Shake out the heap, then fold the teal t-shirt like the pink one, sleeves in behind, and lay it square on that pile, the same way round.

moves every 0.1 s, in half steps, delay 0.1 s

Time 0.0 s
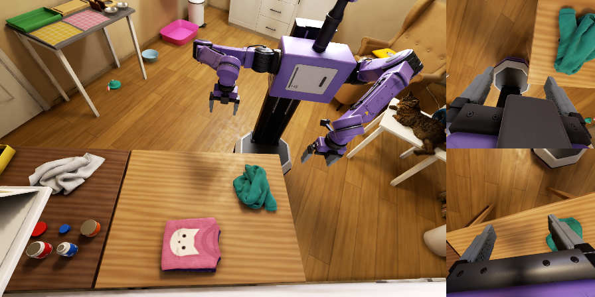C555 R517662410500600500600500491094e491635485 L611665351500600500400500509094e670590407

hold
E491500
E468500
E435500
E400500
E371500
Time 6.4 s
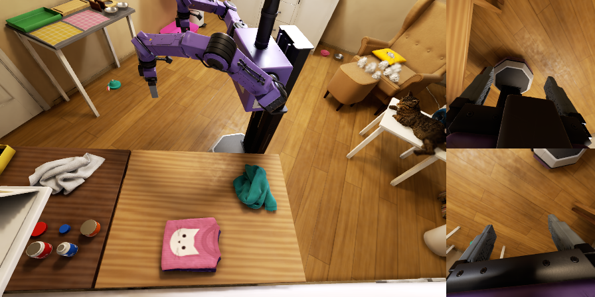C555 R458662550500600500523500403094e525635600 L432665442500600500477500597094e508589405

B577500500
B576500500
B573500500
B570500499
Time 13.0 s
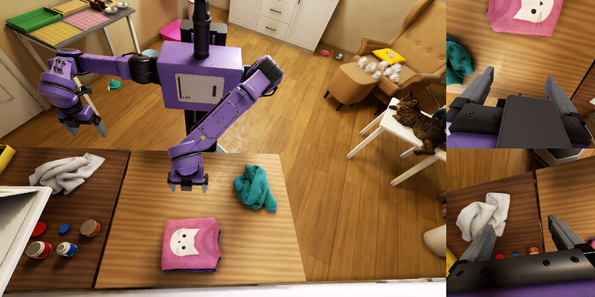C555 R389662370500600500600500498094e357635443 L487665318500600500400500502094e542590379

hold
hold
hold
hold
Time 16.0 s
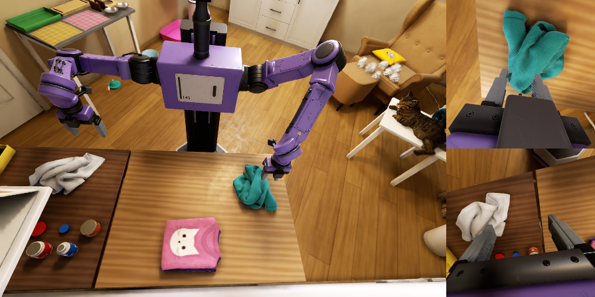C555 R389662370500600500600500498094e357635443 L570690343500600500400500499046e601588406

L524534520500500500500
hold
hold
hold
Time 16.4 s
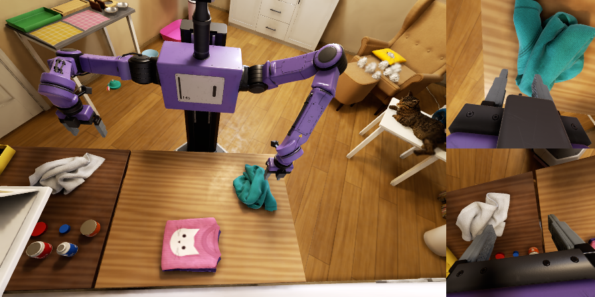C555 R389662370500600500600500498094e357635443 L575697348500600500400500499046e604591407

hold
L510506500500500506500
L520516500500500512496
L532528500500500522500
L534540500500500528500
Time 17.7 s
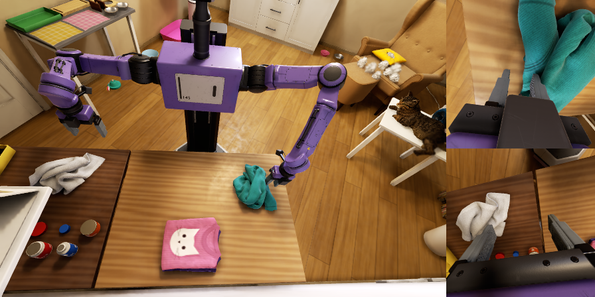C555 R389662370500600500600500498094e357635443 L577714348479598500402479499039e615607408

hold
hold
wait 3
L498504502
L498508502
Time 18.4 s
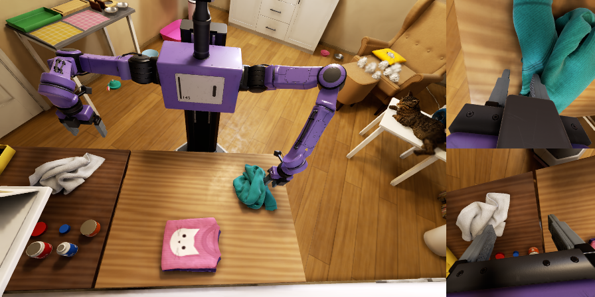C555 R389662370500600500600500498094e357635443 L576715347479598500402479499039e614607407

L498514502
L498514500502498500500
L498514500
L498514500
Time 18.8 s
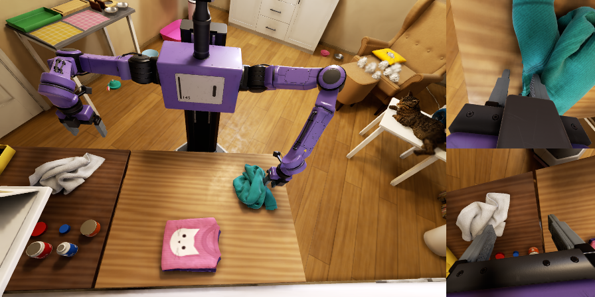C555 R389662370500600500600500498094e357635443 L576717348479598500402479499039e614608406

L498516500
L498514500
L498512500
L500500500
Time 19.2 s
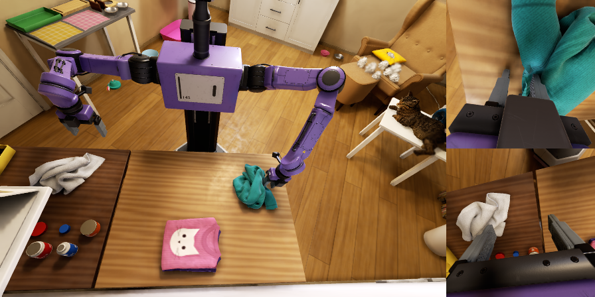C555 R389662371500600500600500498094e357635443 L576718348480598500402480498039e613608404

hold
hold
hold
hold
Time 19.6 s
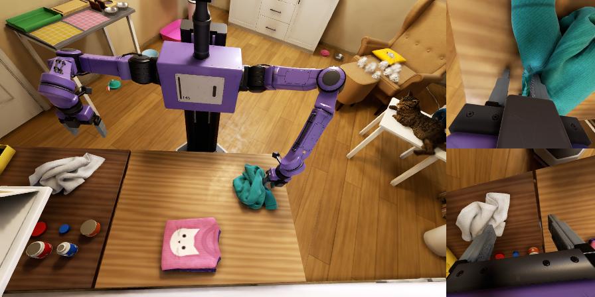C555 R389662370500600500600500498094e357635443 L576718347479598500402479498039e613608404

hold
hold
L500502500
L500504500
hold
L500504500500500500494
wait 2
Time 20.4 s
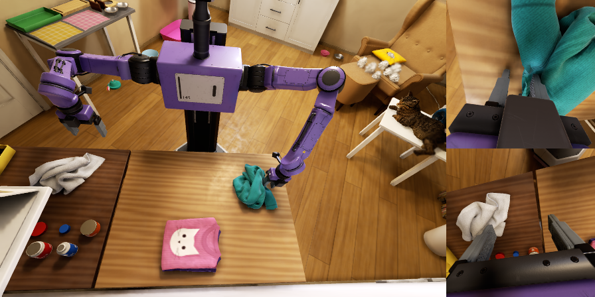C555 R389662371500600500600500498094e357635443 L576718348479598500402479498033e613608404

hold
L500502500500500500493
hold
L500502500
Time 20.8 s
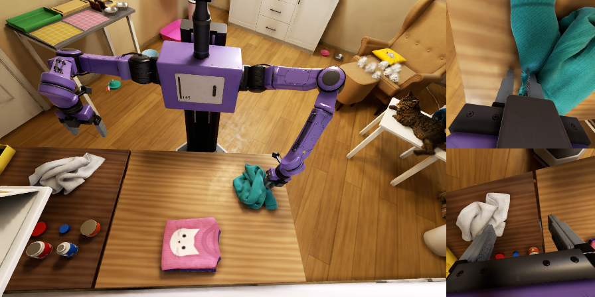C555 R389662370500600500600500498094e357635443 L575719348479598500402479498026e613608404

hold
L500504500500500500493
hold
hold
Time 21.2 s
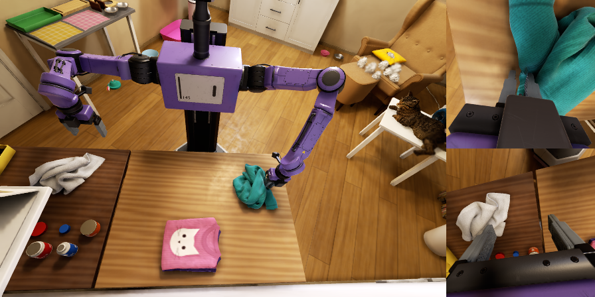C555 R389662370500600500600500498094e357635443 L575719348479598500402479498019e613608404

hold
L502502500500500500493
hold
hold
L500504500
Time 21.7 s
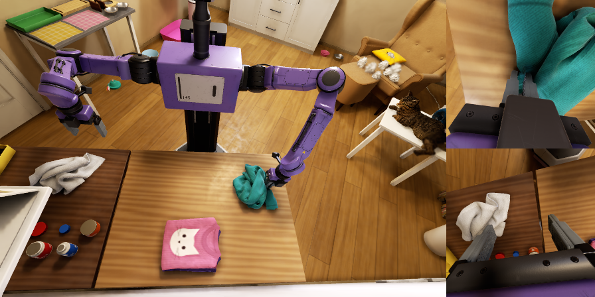C555 R389662370500600500600500498094e357635443 L575719348479598500402479498013e613609404

hold
hold
hold
hold
hold
L502504500
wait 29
L500506500
hold
L502504500
hold
hold
hold
hold
hold
hold
hold
hold
L500504500500500498495
hold
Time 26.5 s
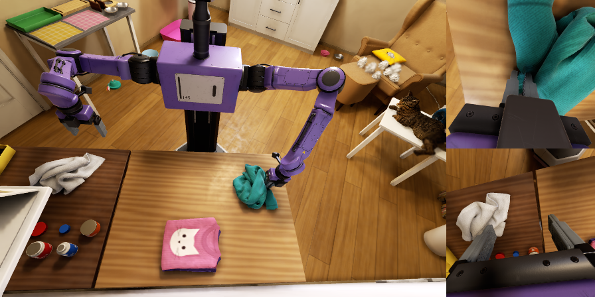C555 R389662371500600500600500498094e357635443 L575719347479598500402479498013e613609404

L502506500
hold
L502504500502500500495
hold
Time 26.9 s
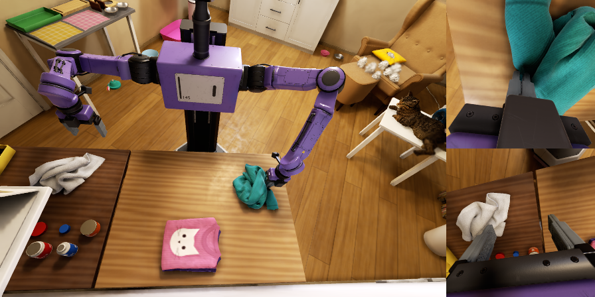C555 R389662371500600500600500498094e357635443 L575719347479598499402479498006e613608404

hold
hold
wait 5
Le508512506
L502506502e524534522
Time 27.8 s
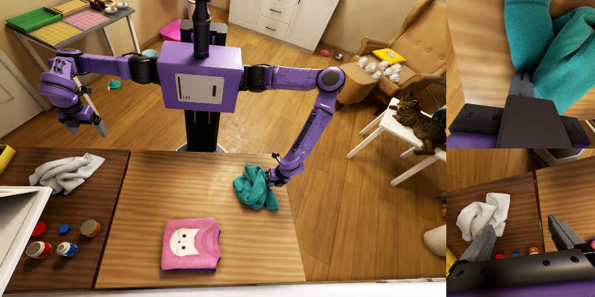C555 R389662371500600500600500498094e357635443 L575719347479598500402479498003e613608404

Le534556532
Le538568538
Le534572538
Le528570534
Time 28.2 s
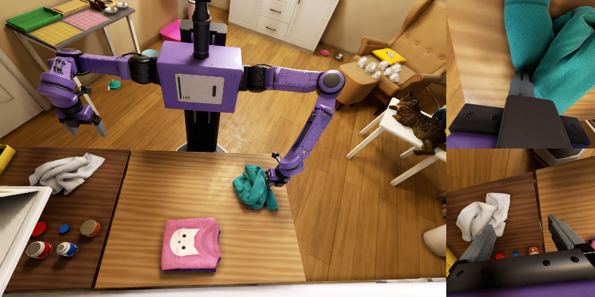C555 R389662371500600500600500498094e357635443 L575719347479598500402479498003e618616408

Le522562532
Le516552526
Le512548520
Le508540514
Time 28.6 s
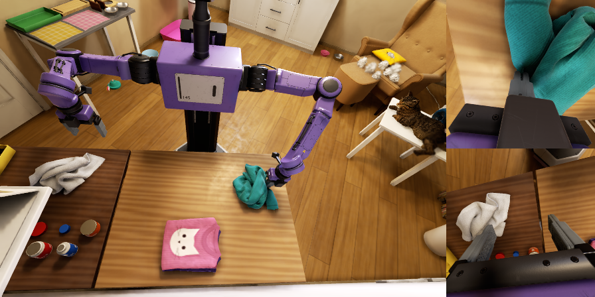C555 R389662371500600500600500498094e357635443 L575719347479598500402479498003e622626413

Le508532514
Le506528510
Re500502498 L502504500e504526510
L502490500500498500500
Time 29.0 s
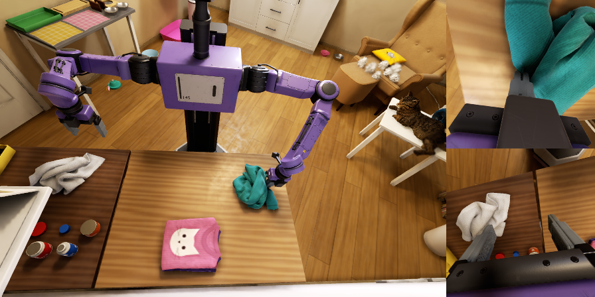C555 R389662371500600500600500498094e357635443 L575719348479598500402479498003e623632416

L500472500498496500500
L498442500496492500500
L492418500494490498500
L490402500494488498500
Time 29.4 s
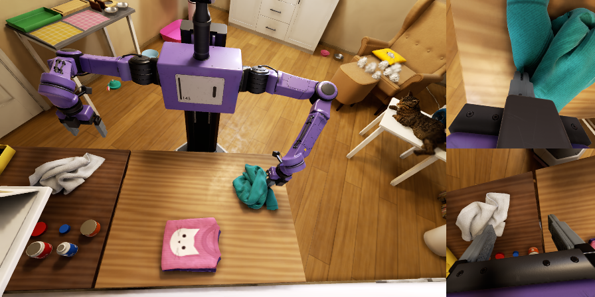C555 R390662370500600500600500498094e357635443 L575715347479598499402479497003e624635419

L488398500494488498500
L486398500494486500500
L486400500494486500500
L484400500494486502500
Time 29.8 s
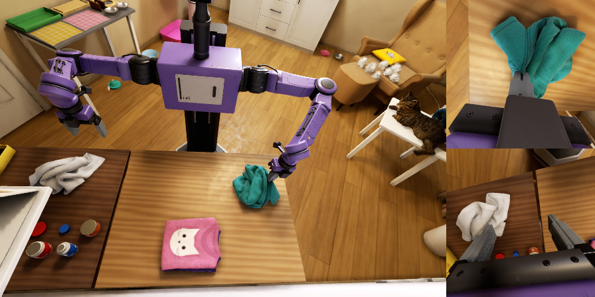C555 R389662370500600500600500498094e357635443 L573698347481598493403480490003e625634424

L480400500494486506500
L476400500496486508500
L474402502496486508500
L472402502496486508500
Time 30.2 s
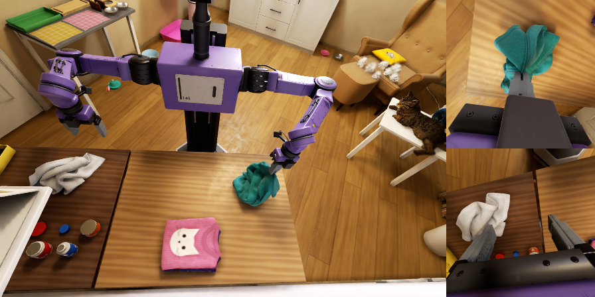C555 R389662370500600500600500498094e357635443 L570679348479597487404477482003e625633426

L470402502496486508500
L468402502496486510500
L466402502496486510500
L464402502496484510500
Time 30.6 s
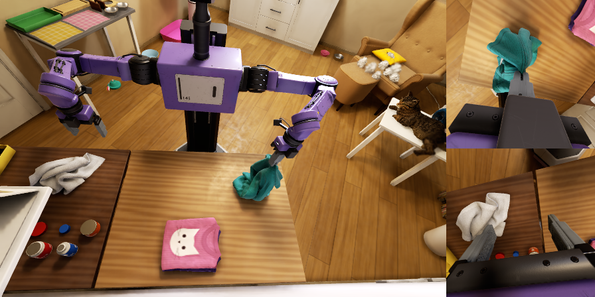C555 R389662370500600500600500498094e357635443 L565665348476596484407472476003e625631425

L462402502496484510500
L460402502496484508500
L458402500496486510500e492468472
L458404500496486508500e490464470
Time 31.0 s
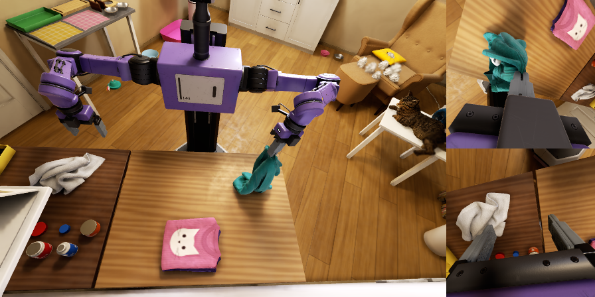C555 R389662370500600500600500498094e357635443 L559648348472594479411467468002e624625422

L458406502496486510500
L460406502496484510500
L458404502496484510500
L458404502496482510500
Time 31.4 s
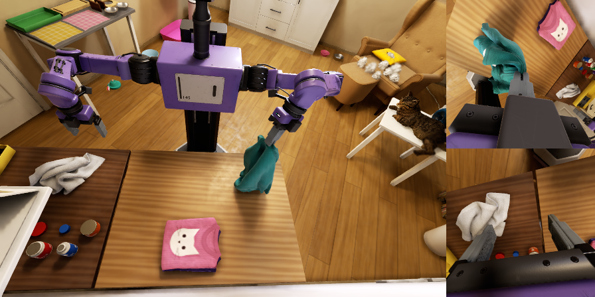C555 R389662370500600500600500498094e357634443 L552632349470592475416462462002e622619417

L456406502498482512500
L454408502498480514500
L454408502498480514500
L452408502498480514500
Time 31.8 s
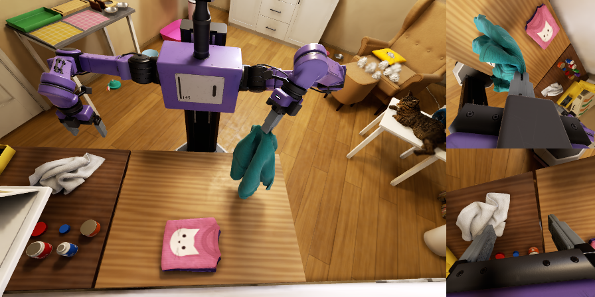C555 R389662370500600500600500498094e357634443 L545616349467590470423456454002e618610413

L450408502498480512500e466446480
L448408502498480514500
L448410500498480512500
L454422500500482512500
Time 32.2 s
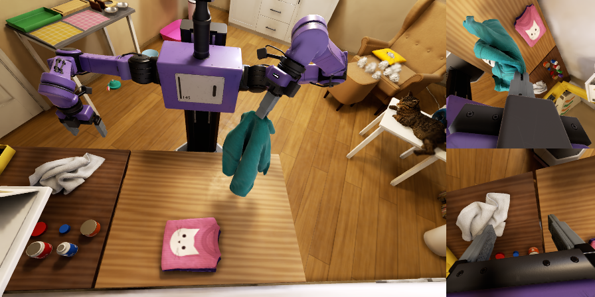C555 R389662370500600500600500498094e357634443 L537601350464587465432451445002e612600410

L464438502500486510500
L478464502
hold
hold
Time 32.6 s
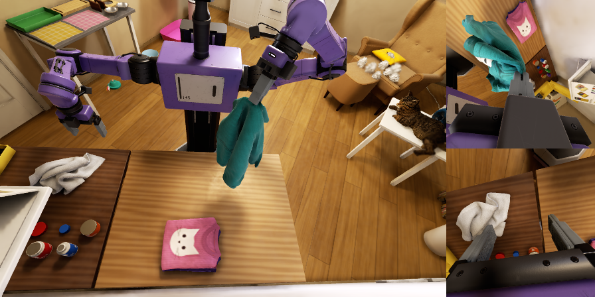C555 R389662370500600500600500498094e357634443 L530589350463585462441447440002e606592409

hold
hold
L500498500500498500500
hold
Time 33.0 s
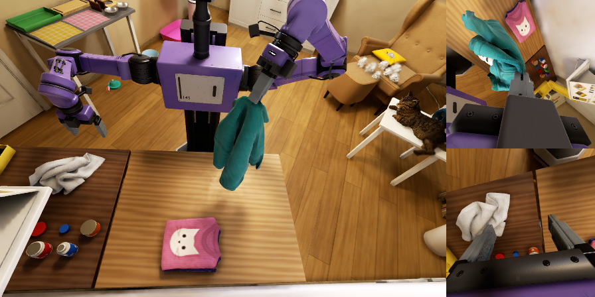C555 R389662370500600500600500498094e357634443 L530589350462584462441447440002e606592409

hold
L500500500
hold
hold
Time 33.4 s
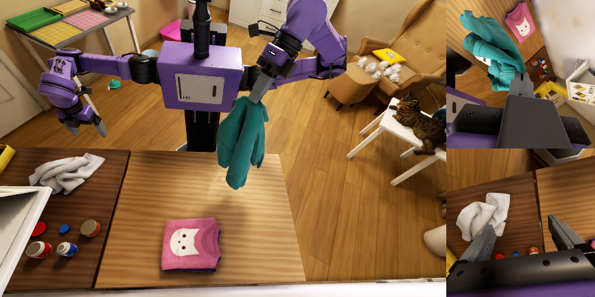C555 R389662370500600500600500498094e357634443 L530589350463585462441447439002e606592409

hold
hold
hold
hold
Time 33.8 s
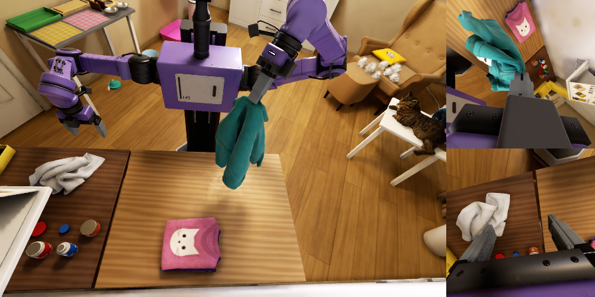C555 R389662370500600500600500498094e357634443 L530589350463585462441447439002e606592409

hold
hold
hold
hold
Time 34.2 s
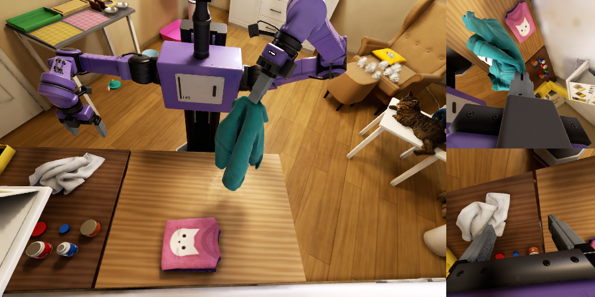C555 R389662370500600500600500498094e357634443 L530589350463585462441447439002e606592409

hold
hold
hold
hold
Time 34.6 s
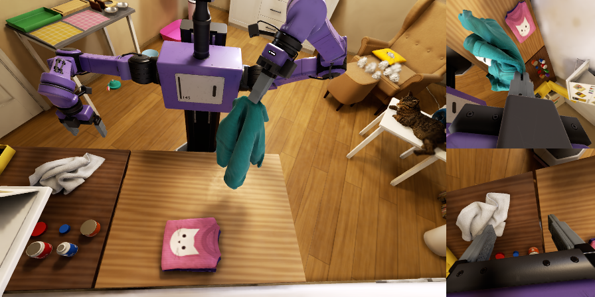C555 R389662370500600500600500498094e357634443 L530589350463585462441447439002e606592409

hold
hold
hold
hold
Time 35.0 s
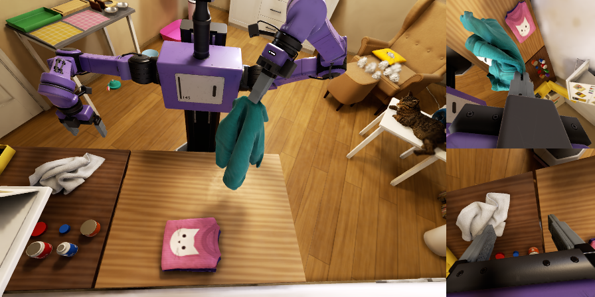C555 R389662370500600500600500498094e357634443 L530589350463585462441447439002e606592409

hold
hold
hold
hold
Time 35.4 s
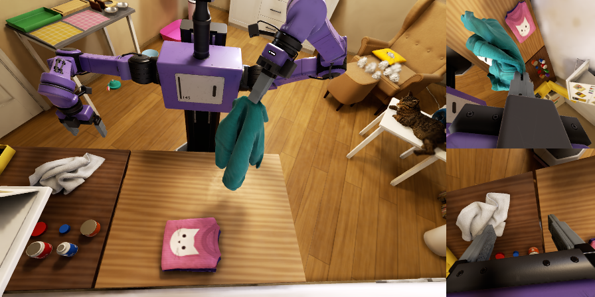C555 R389662370500600500600500498094e357634443 L530589350463585462441447439002e606592409

hold
hold
hold
hold
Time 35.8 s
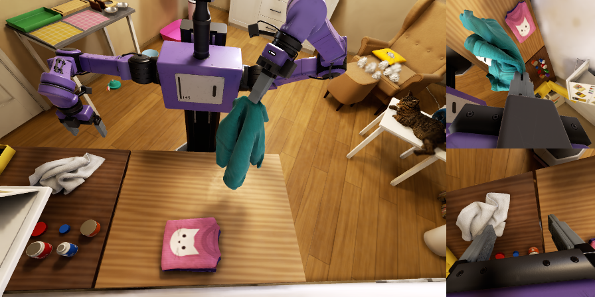C555 R389662370500600500600500498094e357634443 L530589350463585462441447439002e606592409

hold
hold
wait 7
R512498498502504496500 L502500498500498502500
R524498498506510490497 L502500496502496502500
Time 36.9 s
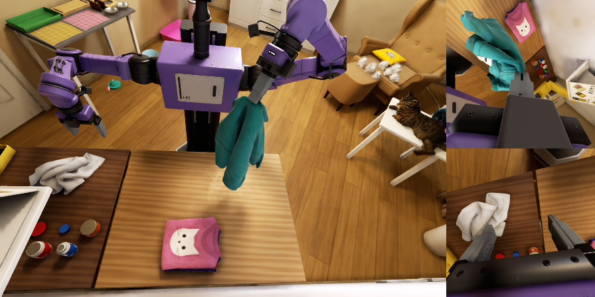C555 R389662370500600500600500498094e357634443 L530589350463585462441447439002e606592409

R542496494510518484500 L504498494502492504500
R556494492514524478500 L506498490504490504500
R564492492514528476500 L506498490504490506500
R568490492516530474497 L508498488506490506500
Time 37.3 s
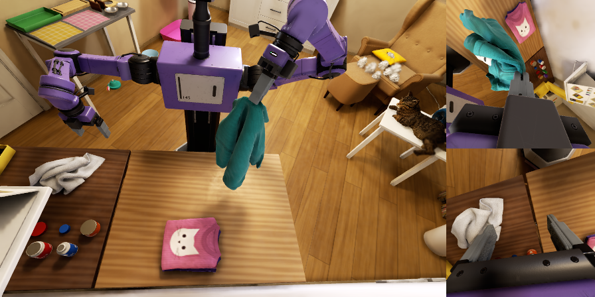C555 R395661370508600504599493490091e357633439 L530589349463584462444446437002e606592409

R568492490516530474500 L508498488506488506500
R568492490516530472500 L508498488506488506500
R568492490516530472500 L506498488506488504500
R568490490514528472496 L506498490506488504500e498502492
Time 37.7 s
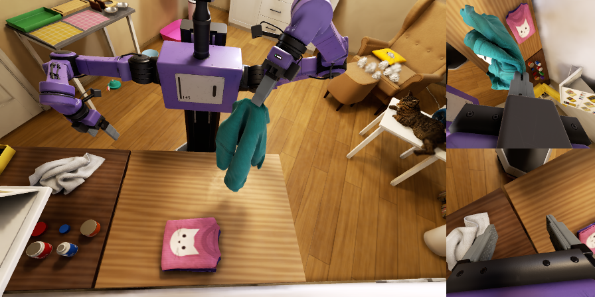C555 R406660368524597510594480472088e357632434 L532589347462584462450447431002e606592409

R568490490514528472500 L506498490506488506500e498502492
R568490488514530472500 L506500490504488506500
R568490488516530472500 L506500488504488506500
R568488488516530474497 L506498488504488506500
